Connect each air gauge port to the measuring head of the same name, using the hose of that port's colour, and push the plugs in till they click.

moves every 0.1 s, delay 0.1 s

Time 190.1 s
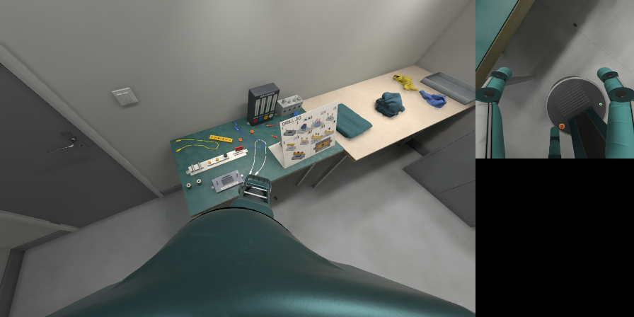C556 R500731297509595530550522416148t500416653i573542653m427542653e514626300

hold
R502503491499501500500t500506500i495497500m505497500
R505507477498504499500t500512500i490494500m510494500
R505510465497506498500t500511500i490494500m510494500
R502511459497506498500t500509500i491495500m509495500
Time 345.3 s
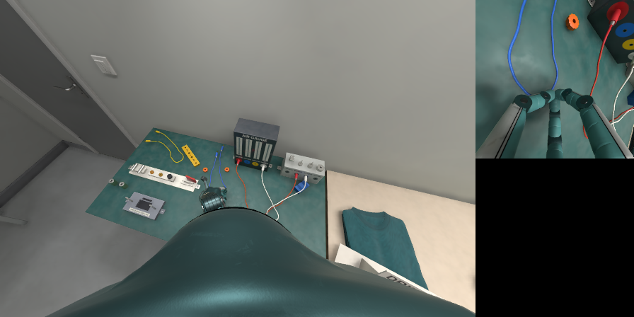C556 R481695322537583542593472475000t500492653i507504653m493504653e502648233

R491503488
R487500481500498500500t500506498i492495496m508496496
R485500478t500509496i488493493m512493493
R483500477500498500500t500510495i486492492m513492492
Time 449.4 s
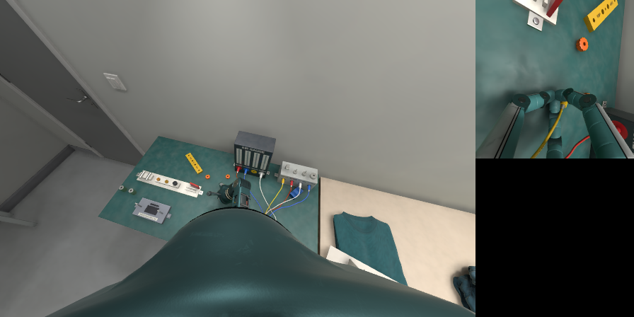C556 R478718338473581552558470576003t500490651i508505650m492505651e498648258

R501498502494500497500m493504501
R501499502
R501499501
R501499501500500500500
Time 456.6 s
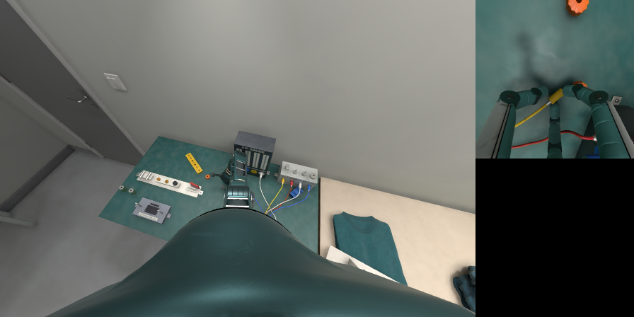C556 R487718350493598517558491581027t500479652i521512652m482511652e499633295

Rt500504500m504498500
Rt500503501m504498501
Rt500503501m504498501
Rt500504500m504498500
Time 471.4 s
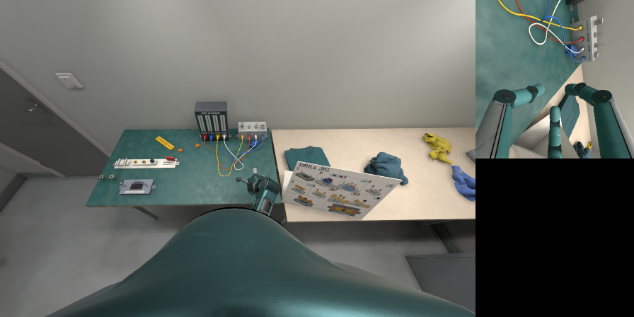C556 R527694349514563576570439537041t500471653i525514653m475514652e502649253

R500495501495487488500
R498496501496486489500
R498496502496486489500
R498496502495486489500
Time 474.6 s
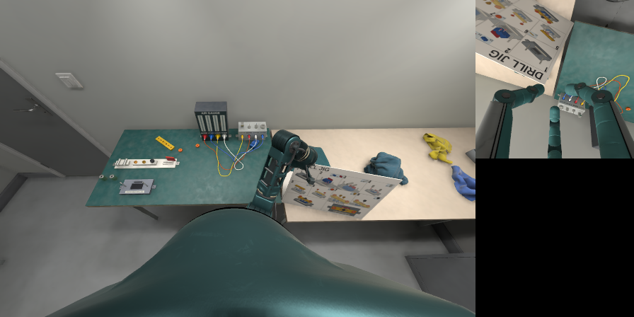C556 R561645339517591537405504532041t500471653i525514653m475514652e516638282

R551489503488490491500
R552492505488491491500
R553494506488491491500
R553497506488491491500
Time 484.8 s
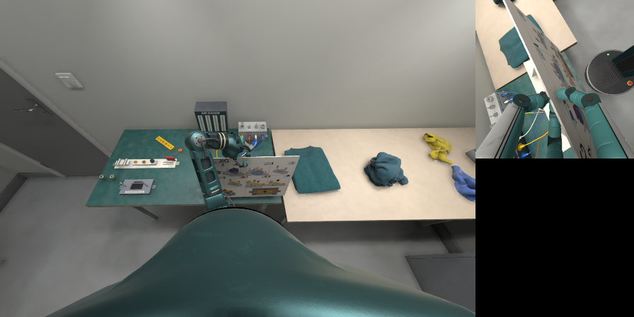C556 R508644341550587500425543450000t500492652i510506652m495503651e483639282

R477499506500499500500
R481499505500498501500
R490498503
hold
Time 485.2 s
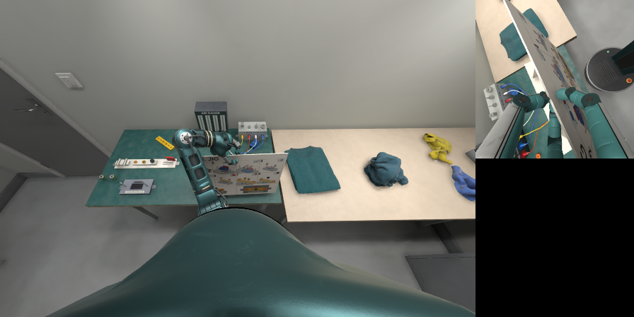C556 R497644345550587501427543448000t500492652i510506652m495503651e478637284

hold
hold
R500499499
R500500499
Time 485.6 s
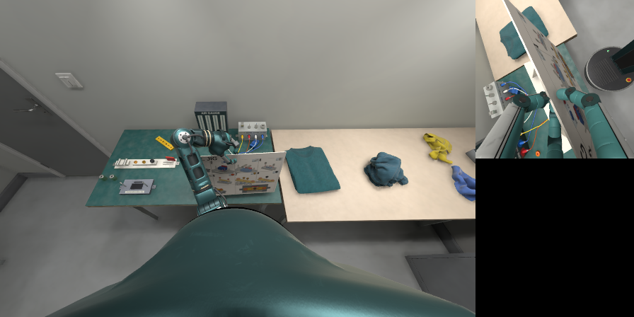C556 R496643345550587501427543447000t500492652i510506652m495503651e478636285

R500505501
R501511502
R502515503501501500500
R502517504
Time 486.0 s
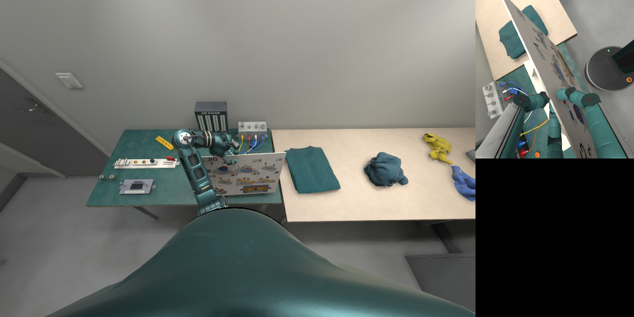C556 R496646346550587501427543447000t500492652i510506652m495503651e479637284

R502518506
R501517508
R500512513500500500500
R500507518
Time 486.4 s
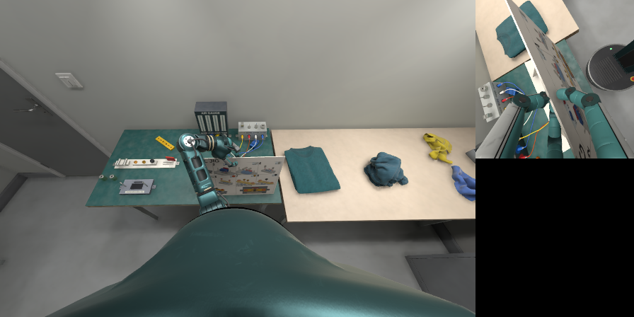C556 R497654348550587501426543448000t500492652i510506652m495503651e480638283

R499504520
R499504520
R499505520
R499506519
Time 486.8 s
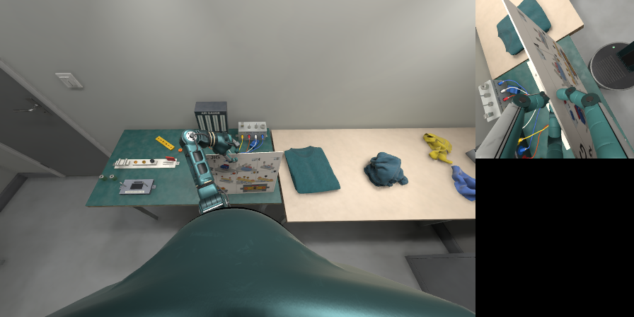C556 R497657355550587501426543448000t500492652i511506652m496503651e479635288

R499508518
R500509516
R500509513
R500508510
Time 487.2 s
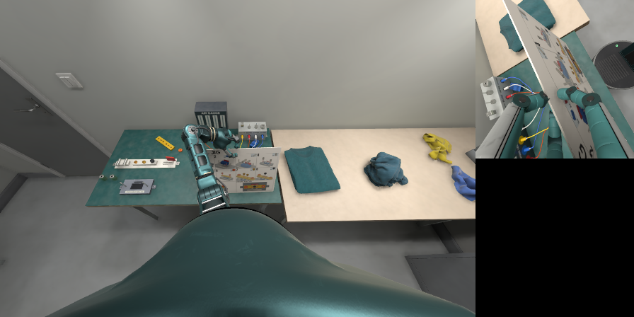C556 R497659364550587501426543448001t500492652i511507652m496502651e478630295

R500507505
hold
hold
hold
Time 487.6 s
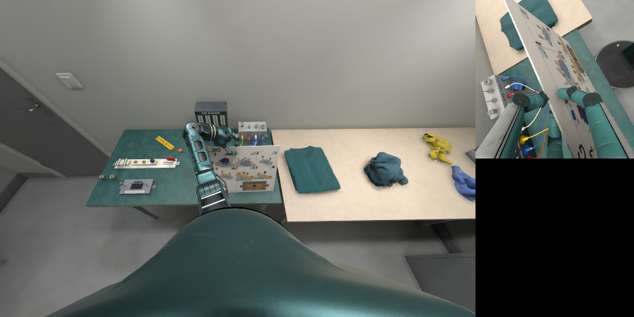C556 R496660368550587500426543448001t500492652i512507652m496502650e477628298

hold
R500501494
R500496490
R500492485
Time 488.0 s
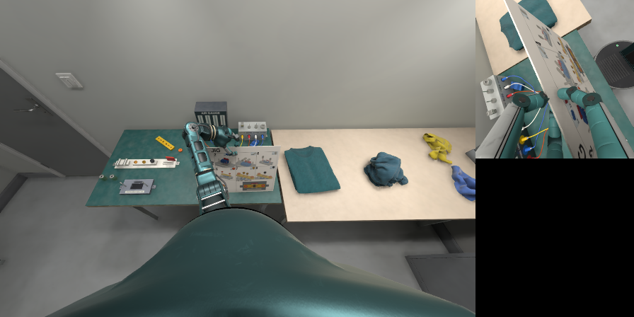C556 R496659366550587500426542448001t500492652i512507652m496502650e477628297

R500489482
R500488480
R500489478
R500491478
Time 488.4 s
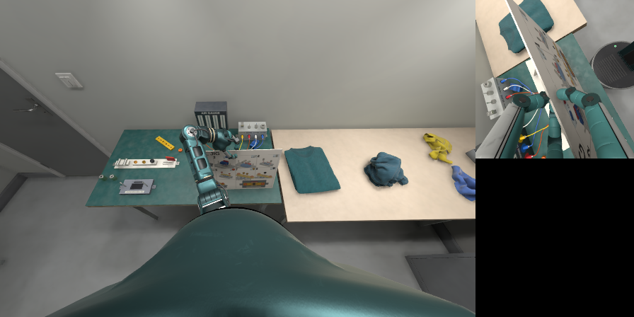C556 R496656360549587501426543448000t500492652i511506651m496503651e478633291

R500492478
R500495480
R501497483
R501499488
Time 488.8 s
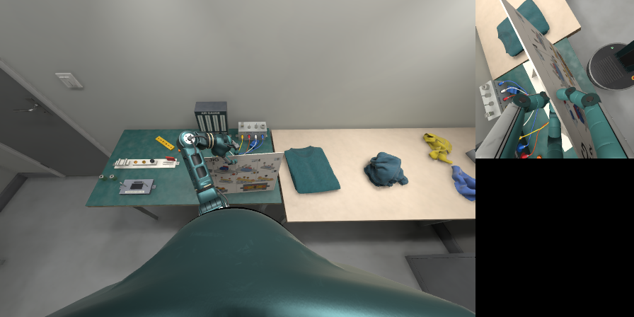C556 R496653350550587502426543448000t500492652i510506651m496503651e479637285

R500501492
R499502498499500500500
R499503504497500500500
R499503510496500499500
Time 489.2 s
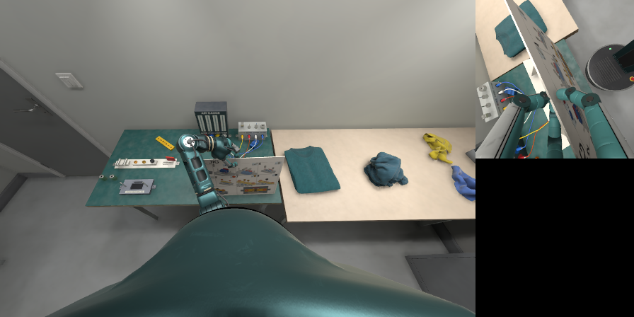C556 R496654347550587501426543448000t500493652i510506651m495503651e480638283

R499503514496500499500
R499503517495500500500
R500503519494500500500
R500504520493500500500
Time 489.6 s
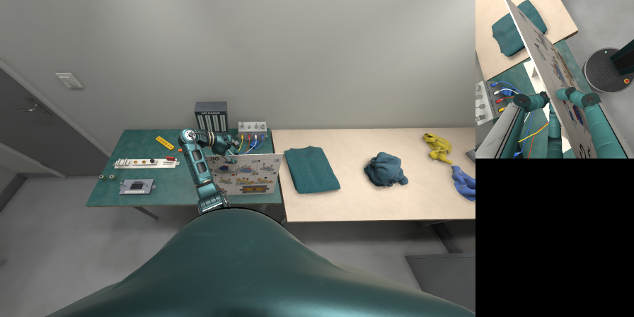C556 R496656354550586494426539445000t500492652i510506651m495503651e479635288

R499505521493500500500
R498506521493500500500
R498507520494499500500
R499507518494499500500
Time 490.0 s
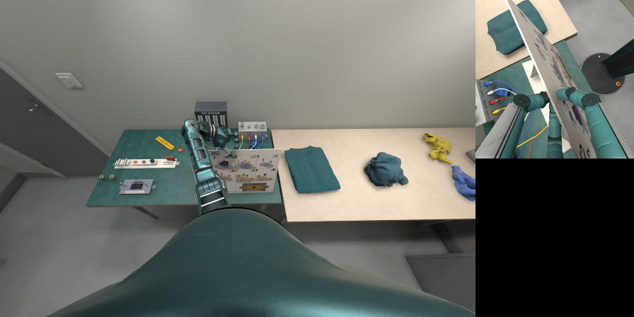C556 R496659363551585484426533441000t500492652i510506651m496503651e477627299

R499507515494500500500
R499506512496500500500
R499505509497500500500
hold
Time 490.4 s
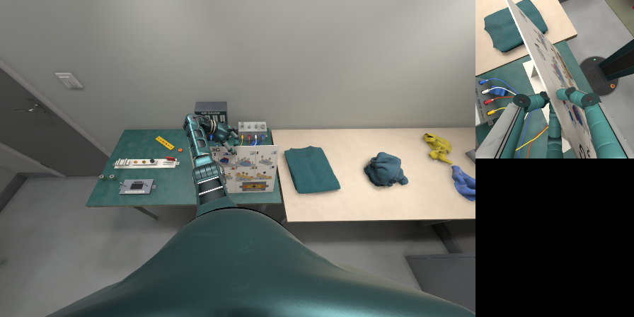C556 R496661369551583478426529439000t500492652i510506651m496503651e475617307

hold
R500501499
hold
hold
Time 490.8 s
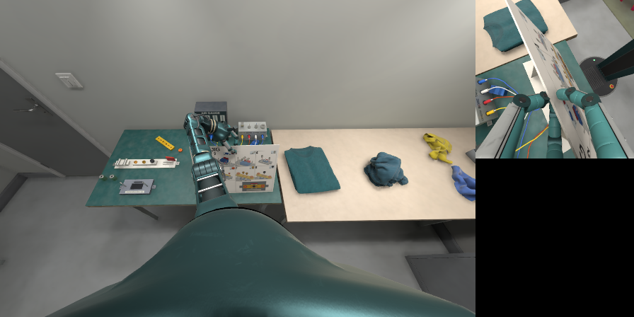C556 R496661369551583477426528438000t500492652i510506651m496503651e475615309

R500501500
R500501501t500506495i490494493m507496494
R500501502t500490499i504502499m492505500
R500502503t500480501i514508501m481511502
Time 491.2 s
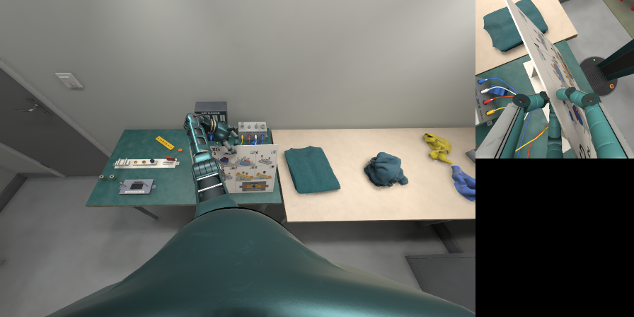C556 R496662370551583477426528438001t500492651i510506651m495503650e475614309

R500501503t500480502i515509502m479512503
R500499503t500484501m482511502
R500492505501500501500t500491500i505503501m493504501
R500484507502500501500m499500500
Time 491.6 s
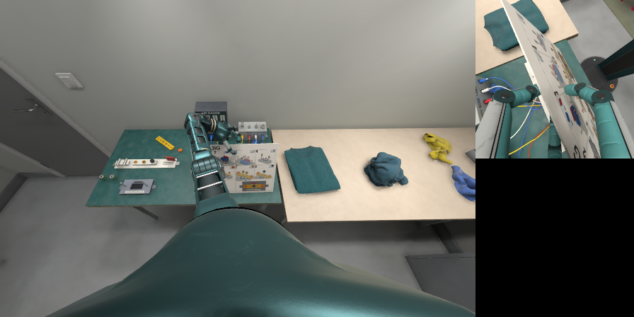C556 R496662371551583477426528438040t500471653i524514652m475514653e475612311

R500473508504500500500
R500465506506500500500t500502500
R498460499508500500500t500504500
R497459489509500500500t500499500i504502500m497502500
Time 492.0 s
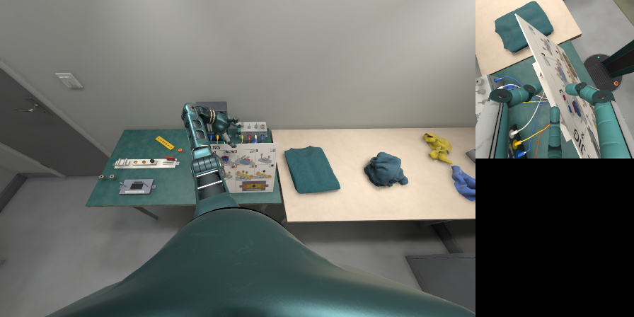C556 R496649374550585484426532440045t500467653i525515653m474515653e475612311

R495462476509500500500t500492500i509505500m491505500
R494467466509500500500t500486500i513508500m487508500
R494472463508500500500t500485500i515508500m486508500
R494476466506500500500
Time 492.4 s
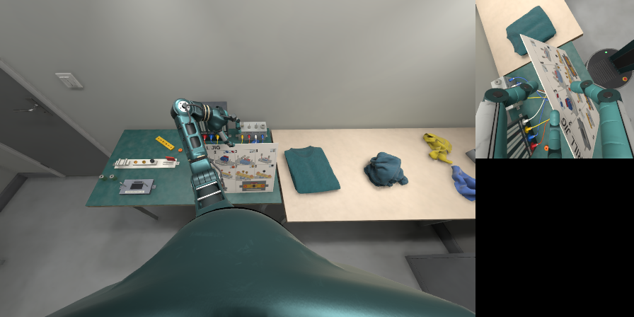C556 R494635366550587495426539445061t500460653i533519653m467519653e474621304

R495481474504501499500
R496486482502501499500
R498492490
R500498497500500500500
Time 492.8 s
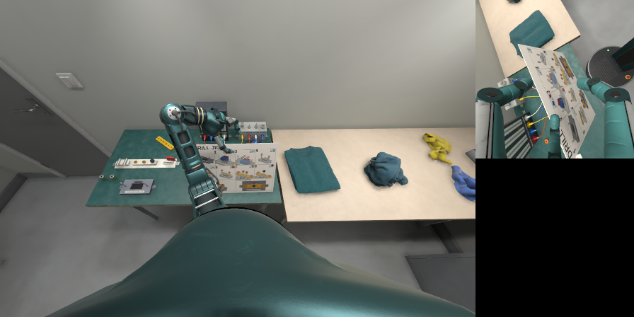C556 R491627355550587501426543448082t500450653i543525653m458525653e472625298

hold
hold
R500500500
hold
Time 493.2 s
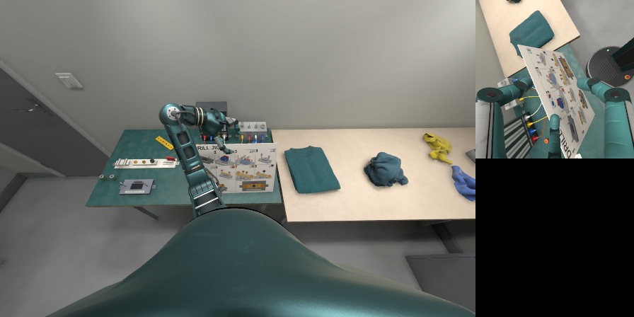C556 R491626354550587501426543448083t500450653i543525653m457525653e472625298

hold
hold
hold
hold
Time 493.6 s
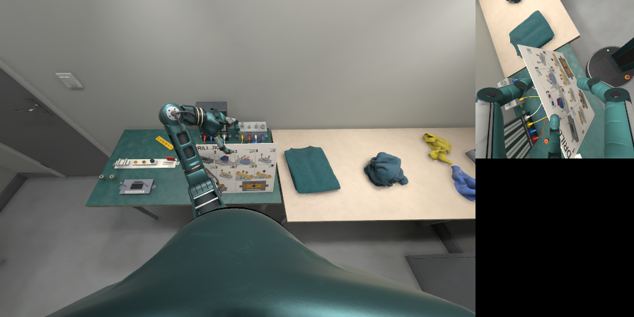C556 R491626354550587501426543448083t500450653i543525653m457525653e472625298

hold
hold
hold
hold
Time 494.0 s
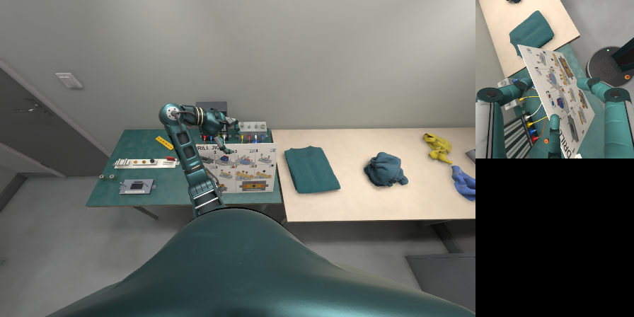C556 R491626354550587501426543448083t500450653i543525653m457525653e472625298

done
